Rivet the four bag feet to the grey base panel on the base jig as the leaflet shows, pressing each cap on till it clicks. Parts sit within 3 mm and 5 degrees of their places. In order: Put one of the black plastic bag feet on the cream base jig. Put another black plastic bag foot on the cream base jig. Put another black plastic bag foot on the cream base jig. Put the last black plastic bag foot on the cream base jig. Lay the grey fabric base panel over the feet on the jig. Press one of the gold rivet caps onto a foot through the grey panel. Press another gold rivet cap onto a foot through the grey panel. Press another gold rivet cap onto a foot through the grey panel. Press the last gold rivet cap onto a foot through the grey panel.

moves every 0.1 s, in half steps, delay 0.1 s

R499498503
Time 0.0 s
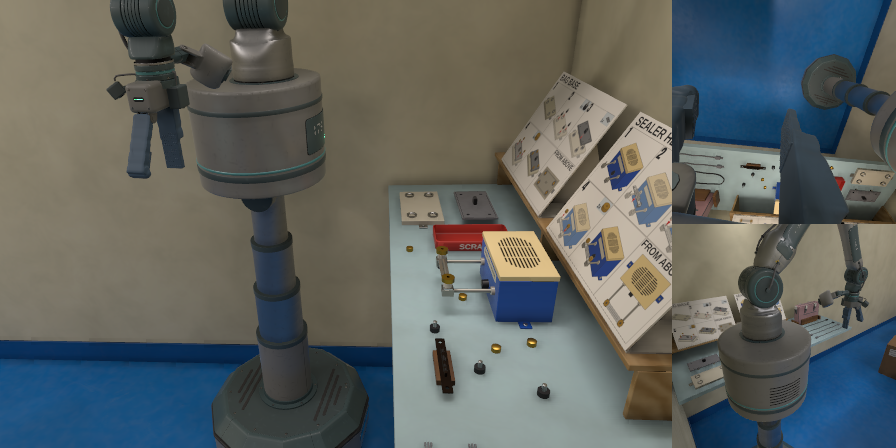C526 R425576466500600499524501597090e438432518

B500497500
B501489500
B501478500
B502466500
B502456500
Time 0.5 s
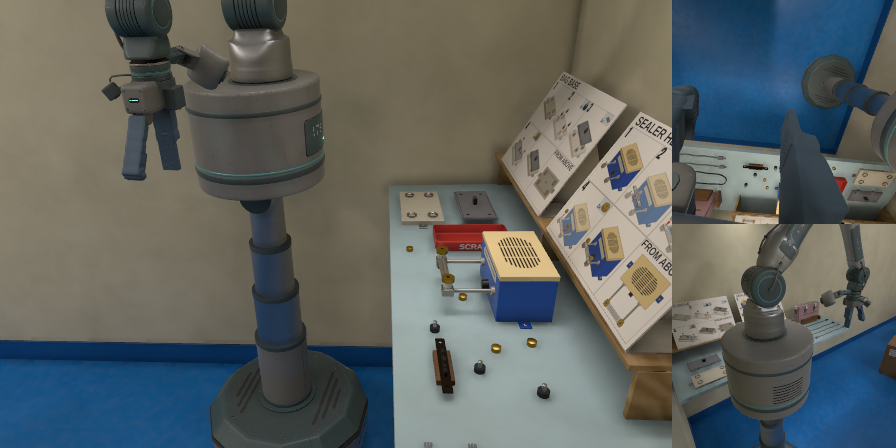C526 R424575461500600499524501597090e437432514

B503448500
B504442500
B504437500
B504435500
B504436500
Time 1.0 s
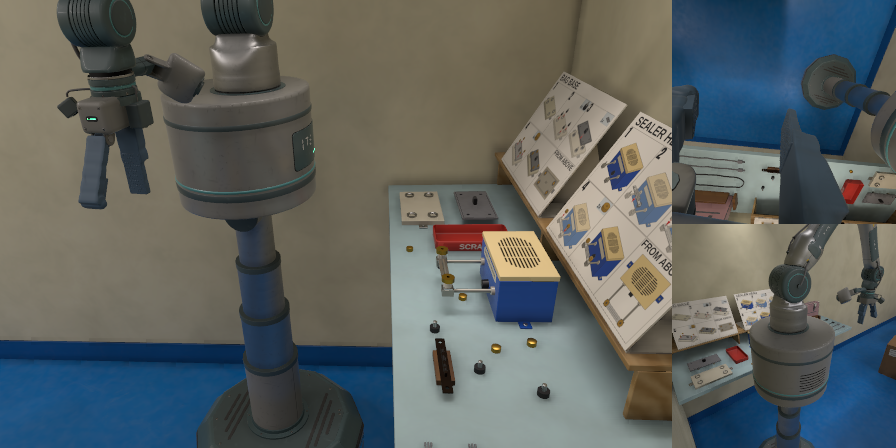C526 R418576434500600500524501597090e432432489

B504439500
B503444500
B502451500
B502460500
B502470500
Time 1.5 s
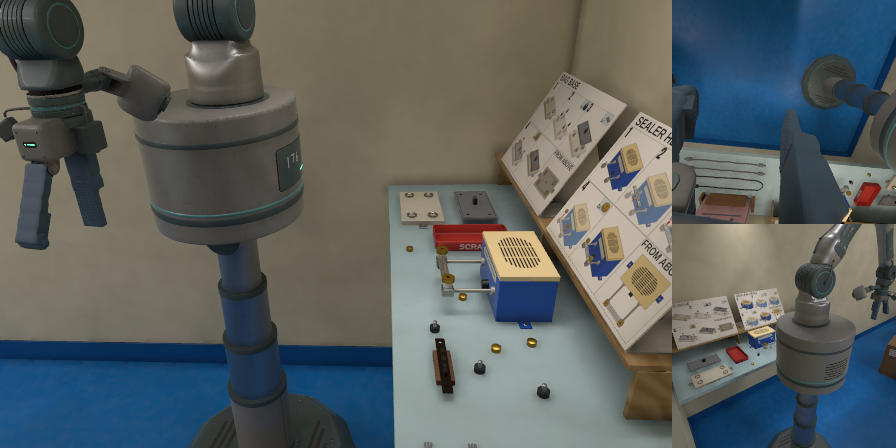C526 R413576406500600500524500597090e427432461

B501481501
hold
hold
hold
hold
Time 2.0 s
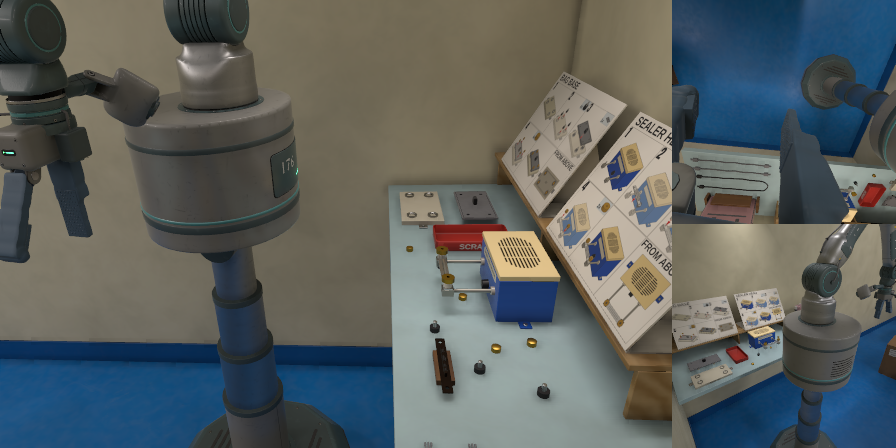C526 R412575400500600500524501597090e425432452

hold
hold
hold
hold
R499498503
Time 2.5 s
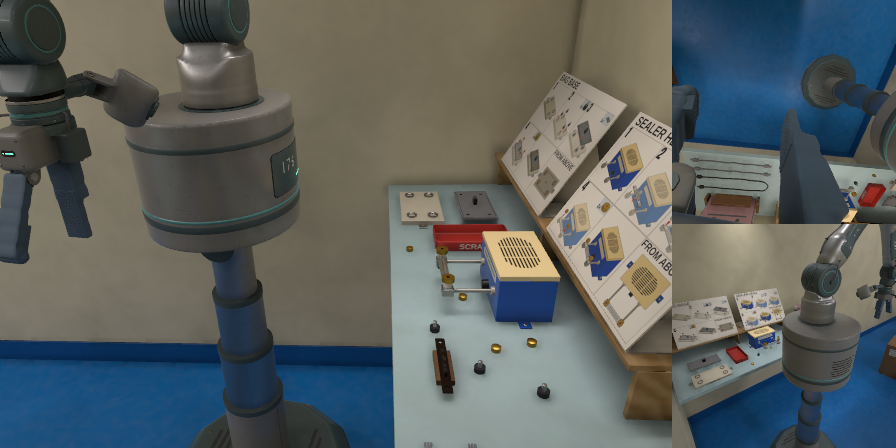C526 R412576400500600500524500597090e425432452

R499504503
R499514503e498518496
R501522502e499528498
R501532502e500538500
R501538502e499542498
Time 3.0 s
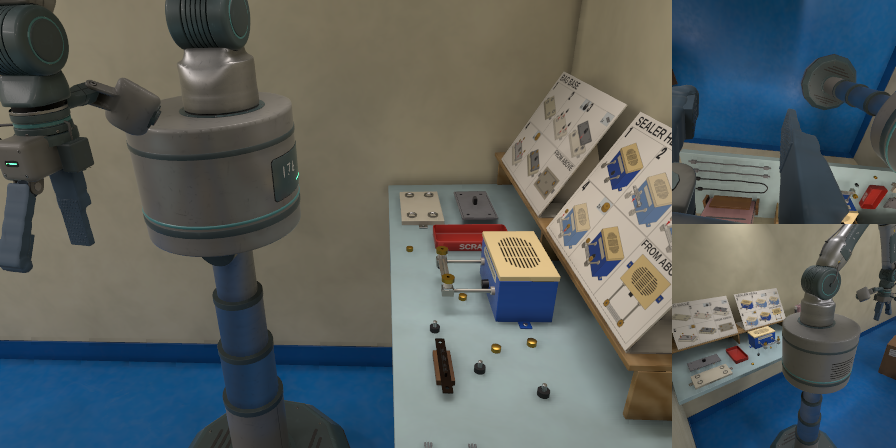C526 R412579400500600500524500597090e425435451

R499548503e499550494
R499552503e498552492
R499550503e498552492
R499546503e498548496
R499542503e499546498
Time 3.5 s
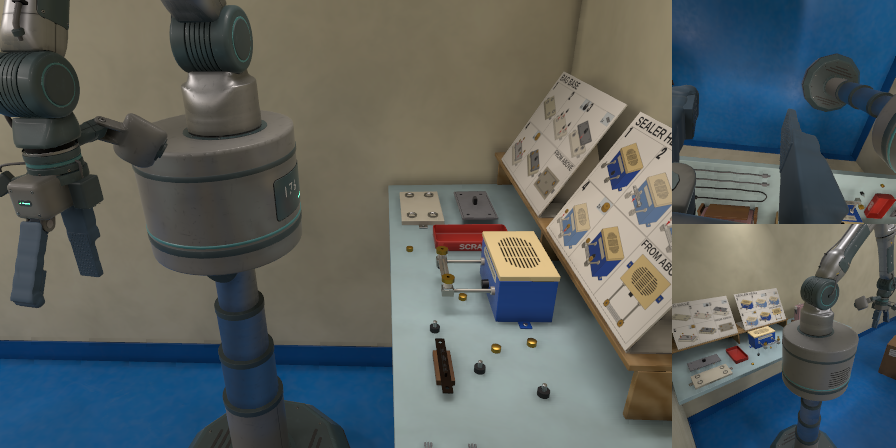C526 R412592400500600500524500597090e425446450

R499542503e499546498
R501540502e499546498
R501542502e499546498
R501540502e499546498
R499544503e498546496
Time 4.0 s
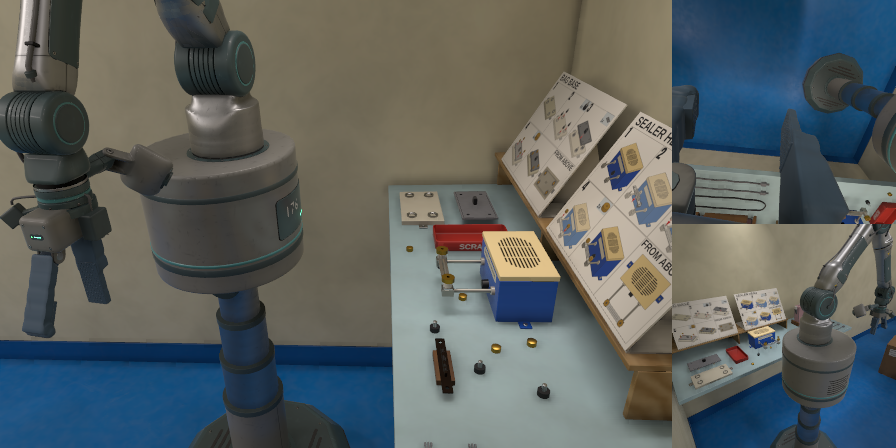C526 R412603400500600500524500597090e425457450

R499542503e499546498
R499540503e500546500
R499542503e500546500
R499544503e498548496
R499544503e498548496
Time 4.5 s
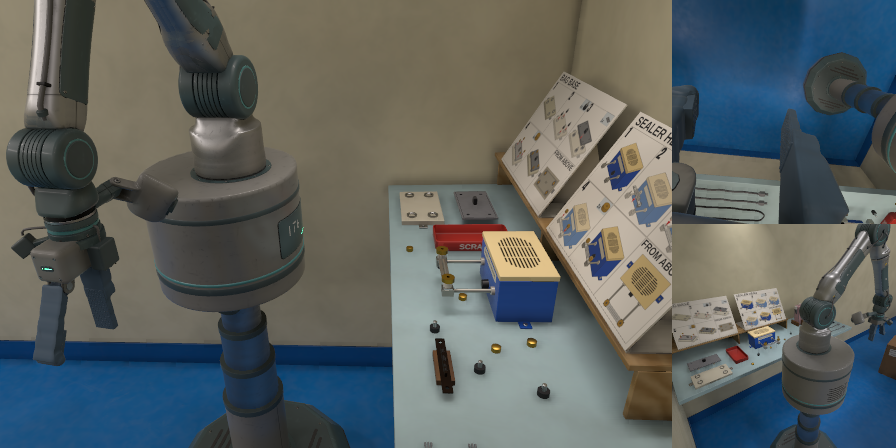C526 R412614400500600500524501597090e425469451

R501542502e499546498
R501540502e500546500
R501542502e499548498
R499542503e499548498
R499544503e498548496
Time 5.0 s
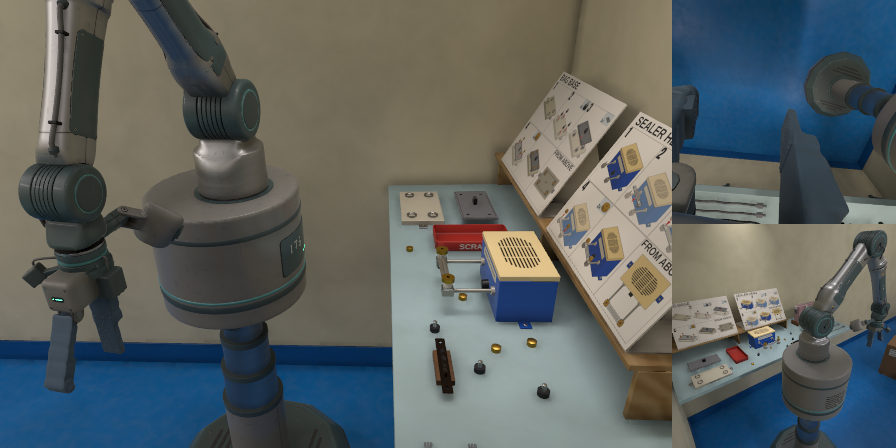C526 R412626400500600500524500597090e425480451

R499544503e498546496
R501542502e499546498
R501542502e499546498
R501540502e500546500
R499538503e501544502
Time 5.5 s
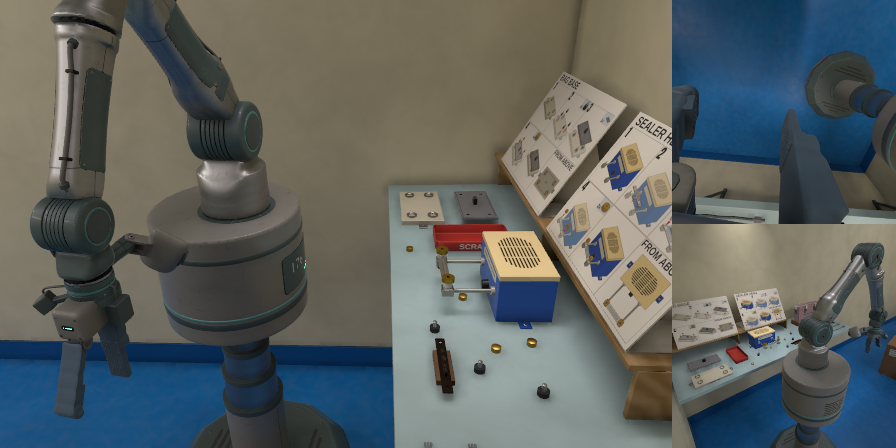C526 R412637400500600500524500597090e425491451

R499530503e501542506
R499522503e500532504
R501512502e500518500
hold
hold
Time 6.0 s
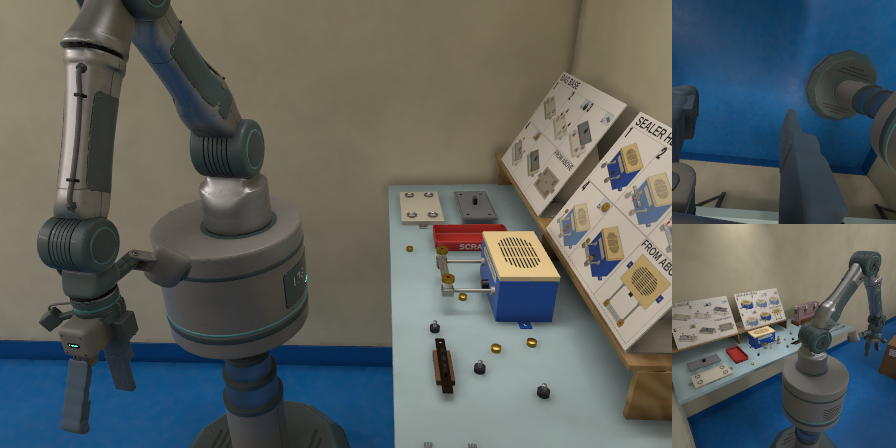C526 R412643400500600500524501597090e425499452

hold
hold
R516498505500500500460
R539498509502500499460
R566498515504500498460
R584498520504500500460
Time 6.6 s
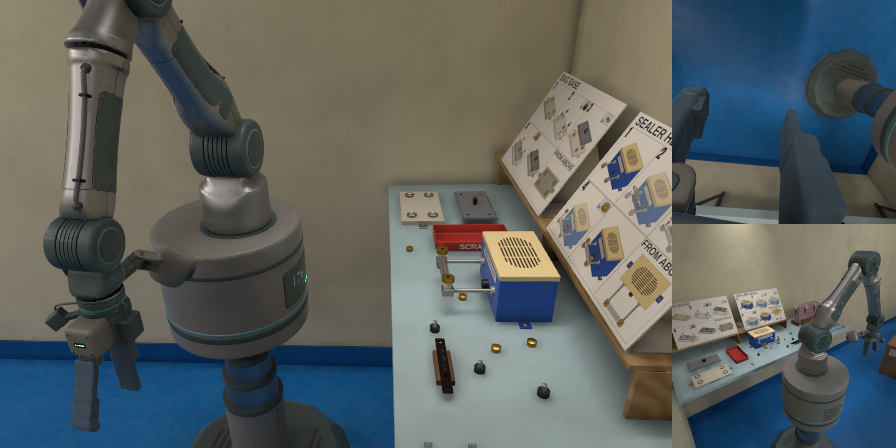C526 R414643400500600500524500597082e427499452

R600498520504500500475
R610498522505500497500
R613498523505500497500
R614498525505500497500
R614498525505500497500
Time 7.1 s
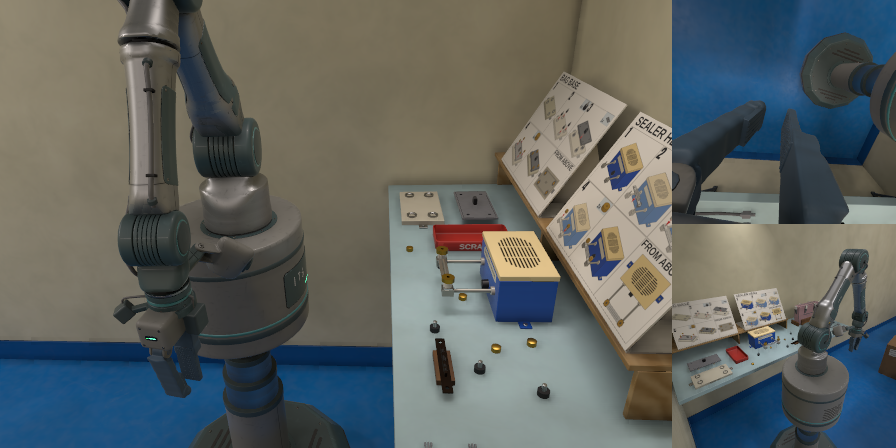C526 R440643405500600504524496597024e440497452

R614498525507500496500
R614498525507500496500
R614498525506500495500
R614498525504498495500
R613498523504500495500
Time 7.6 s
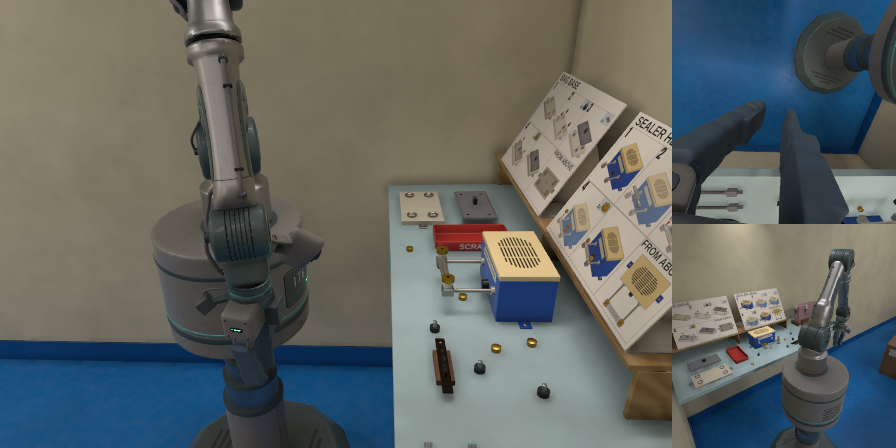C526 R469643411501600509524491597024e455498454

R615498522505500497500
R616498524507500496500
R616502524506500495500
R614504525506500495500
R613510523507500496500
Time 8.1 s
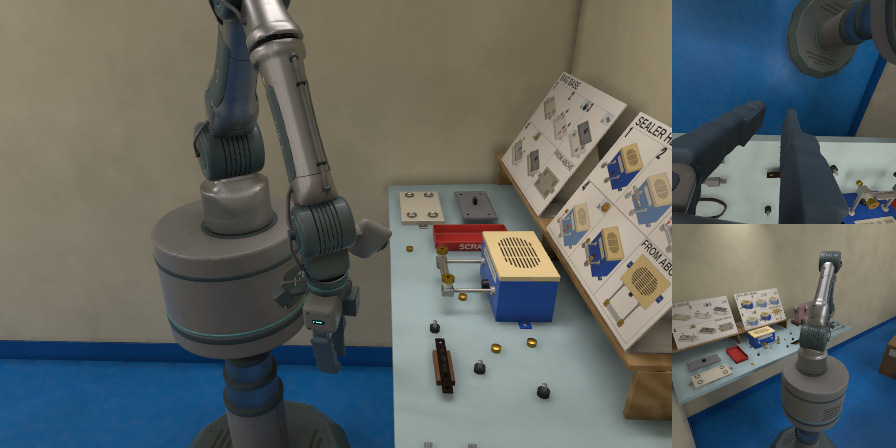C526 R497644417502599514524486596024e470501456

R615512522
R615516522505500497500
R613518523506500495500
R610522522506500495500
R610522522506500495500
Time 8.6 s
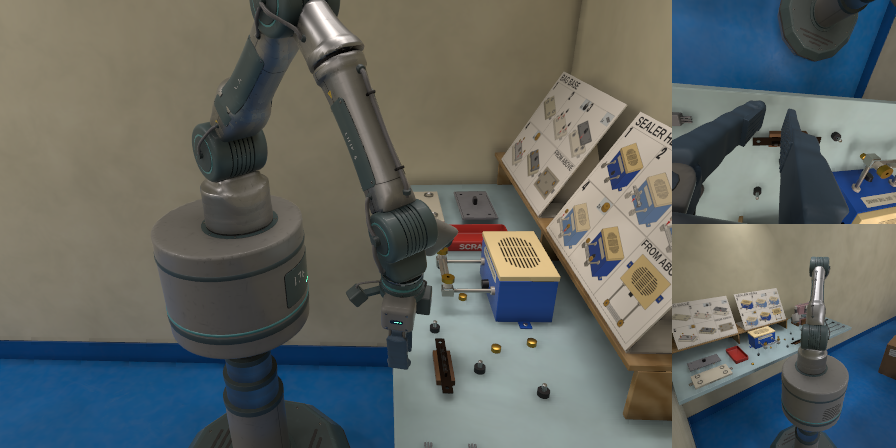C526 R526647423503598519524481595024e486509456

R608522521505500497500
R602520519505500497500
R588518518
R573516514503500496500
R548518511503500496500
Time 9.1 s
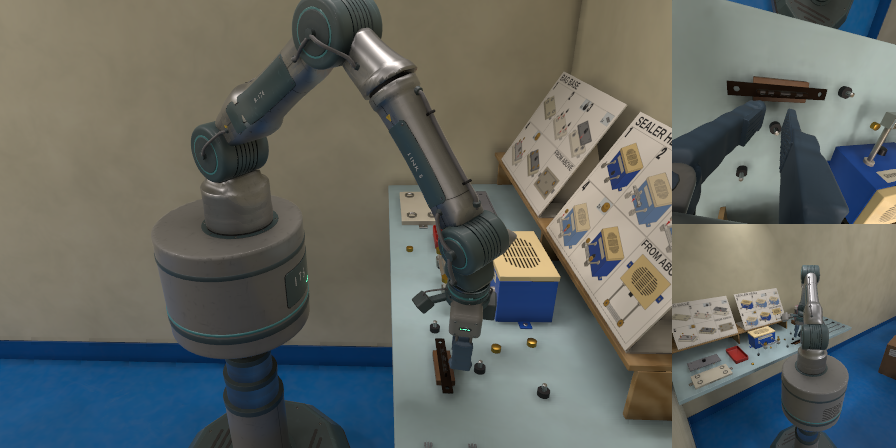C526 R552653428504597524523476594024e501520456

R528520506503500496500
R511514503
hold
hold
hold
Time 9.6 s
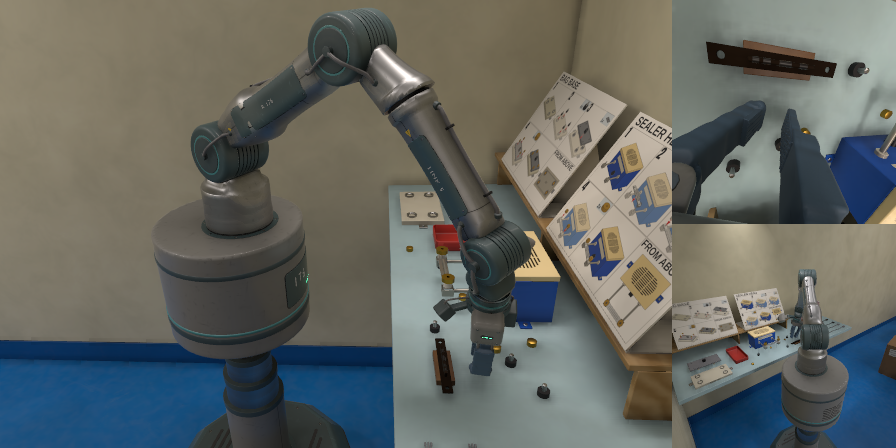C526 R559657429506597525523474594024e505525456

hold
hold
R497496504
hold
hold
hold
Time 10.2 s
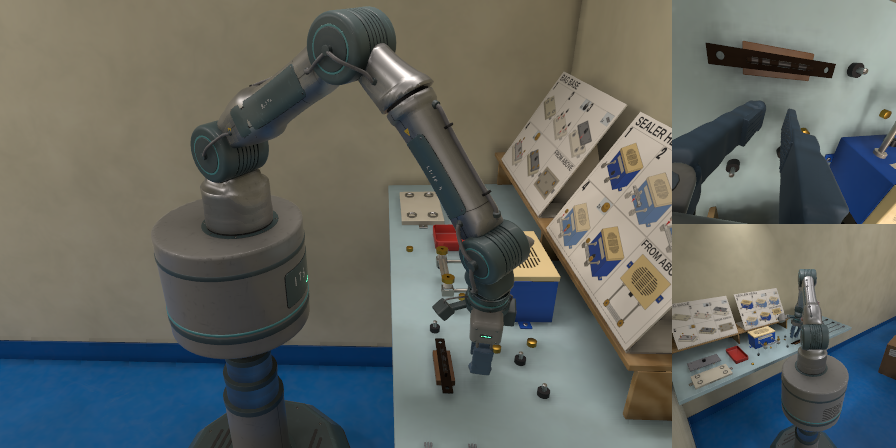C526 R559657429506597525523474594024e505525456

R510496493499506498500
R523494484498512496500
R540494473498520492500
R551494467496526488500
R562492459495530487500
R567492454494532488500
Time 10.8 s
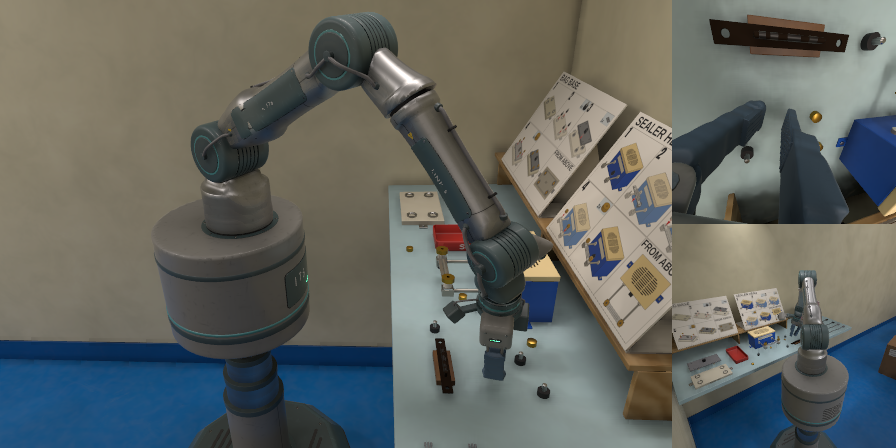C526 R566657424513596523533474591024e506527455

R567492454494534488500
R563492456492532488500
R553492464492528488500
R544494468493522490500
R529502478494518492500
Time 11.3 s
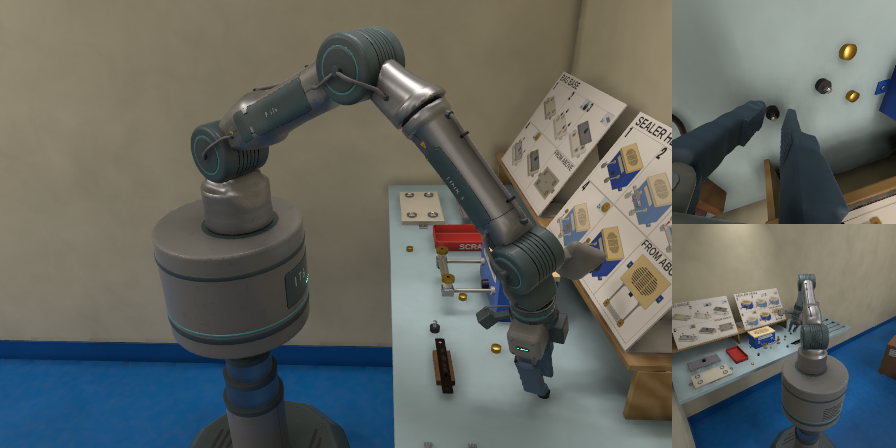C526 R581655414526596514552474581024e508532453

R516510487495514496500
hold
hold
R499496503499500498500
hold
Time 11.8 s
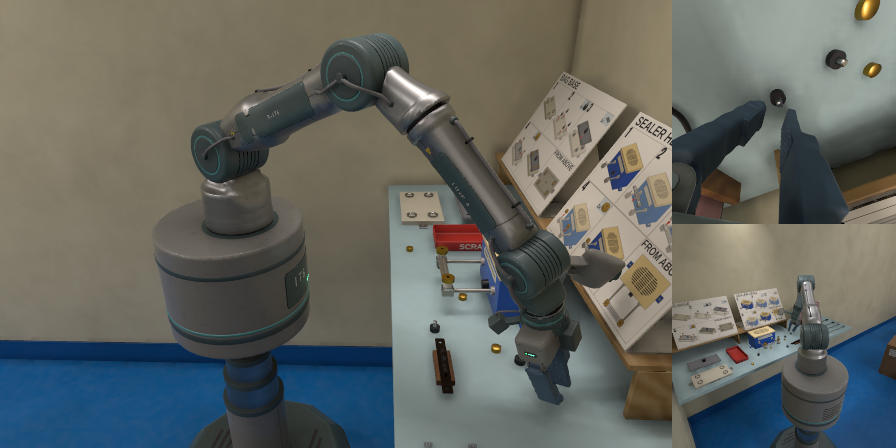C526 R586657410531595507561474575024e510534453

hold
R494498505502490504500
R491498509505482509500
R488500511506478512500
R489500513509478513500
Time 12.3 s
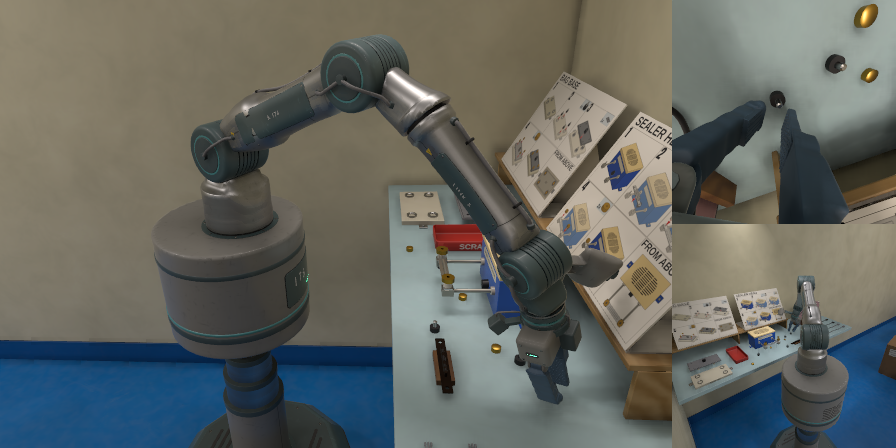C526 R586657410530595509558474577024e510535453

R489500513509478513500
R490498512508476512500
R489498513506476512500
R490498512506478512500
R493502508
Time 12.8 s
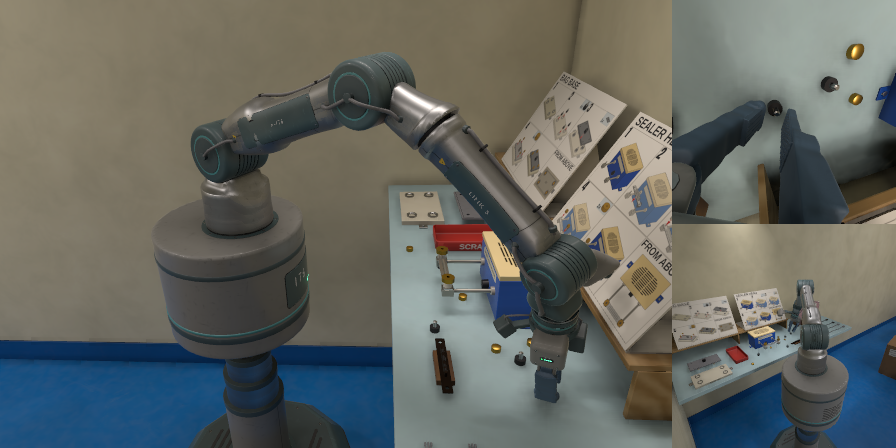C526 R583657413515597521543474587024e512542451

R496504505
R496506502
R498508501500500500500
R499516503
R498520501
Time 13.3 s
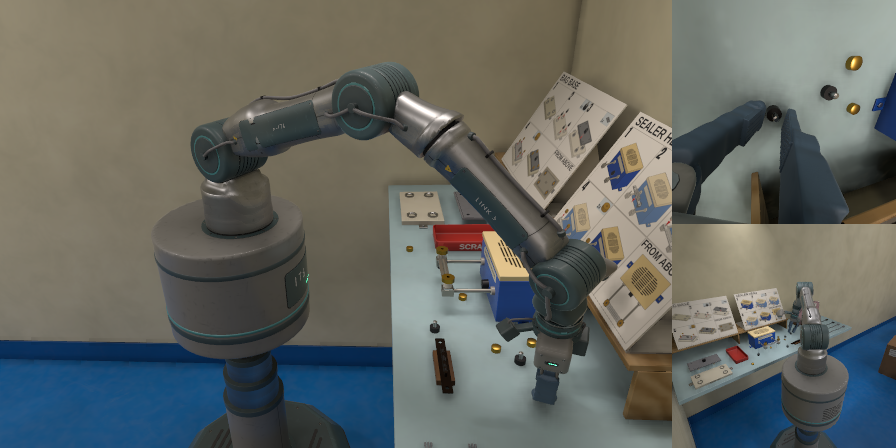C526 R582659414510597523539474588024e514545450

hold
R498502501
hold
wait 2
R499498503500500500490
hold
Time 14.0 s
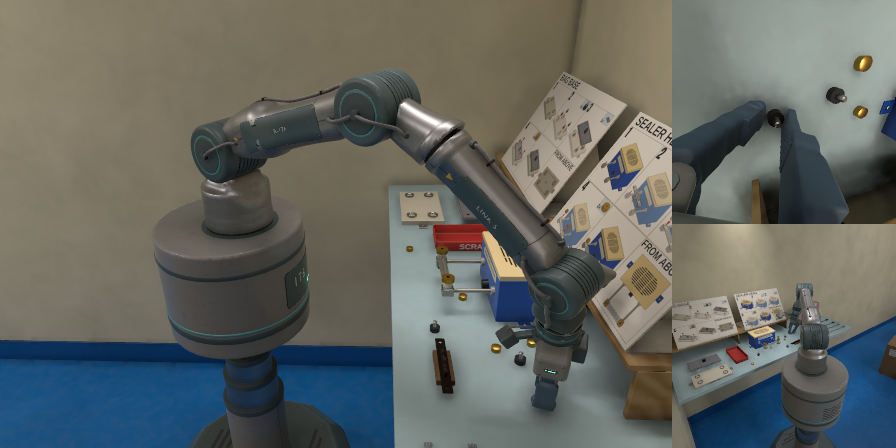C526 R582662413510597523539474588024e514547450

hold
hold
hold
hold
R498496501500500500495
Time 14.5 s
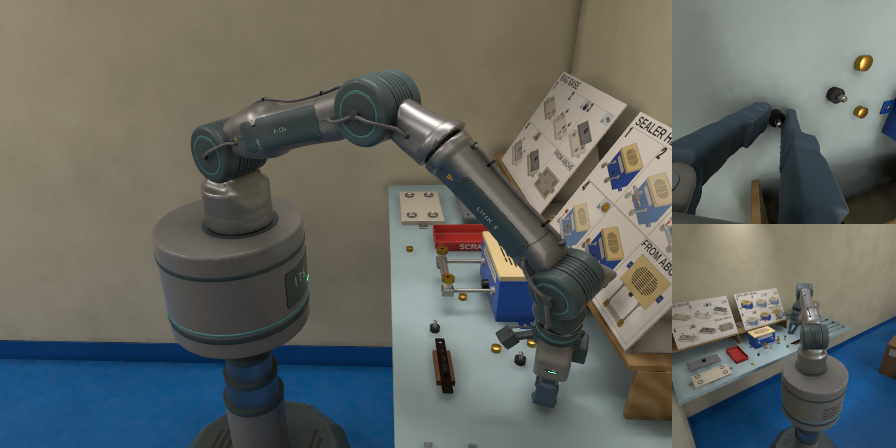C526 R582662413510597524539474588018e514548450

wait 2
R497498504
hold
R497494504
R499478503
R498460510500498500500
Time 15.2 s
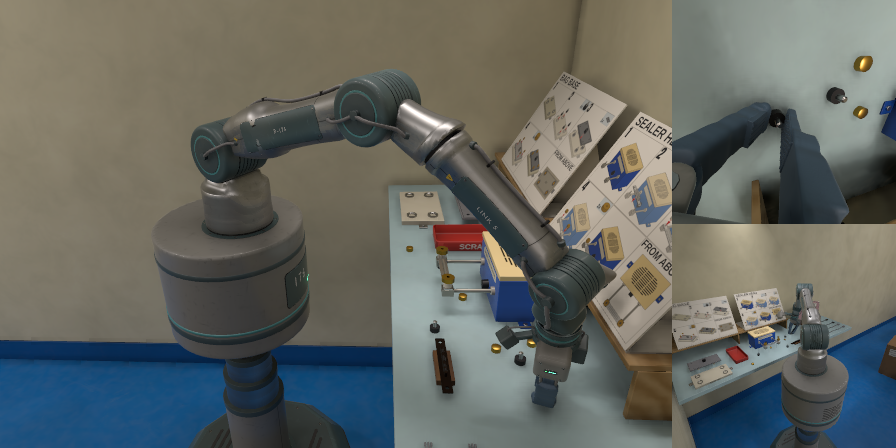C526 R582662413510597524539474588018e514547450

R497442529
R495432552500496500500
R493426573500496500500
R490426586500494500500
R491426592500494500500
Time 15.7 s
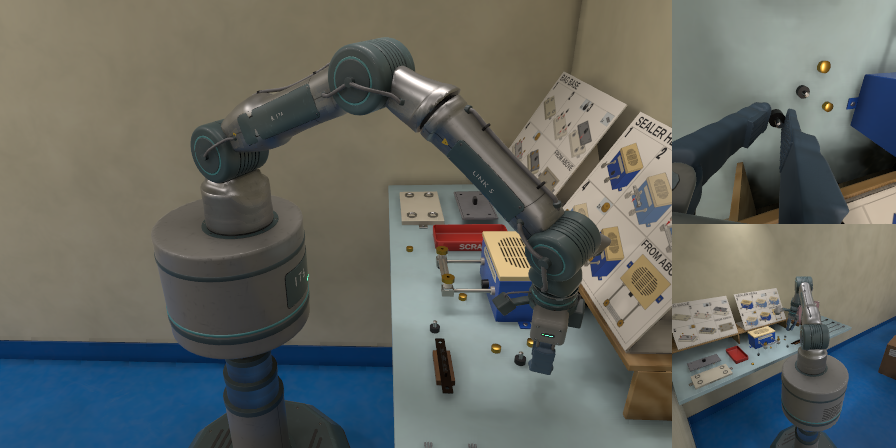C526 R582649422510597523537474589018e512534456

R490428595501494502500
R491436599503494501500
R491444604503494501500
R491454608
R490460611500494500500
